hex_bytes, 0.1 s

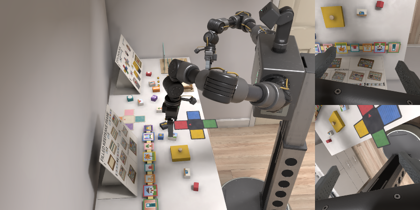R 280 1045 1698, -11 78 -61, 21 62 75, 110. L 47 953 1110, 0 100 0, -19 0 -98, 110. Base. Camera 1321, -1 60 80, 100 2 0

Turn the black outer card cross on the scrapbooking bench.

7F97688517B57C277D000800800800800800800000800800800
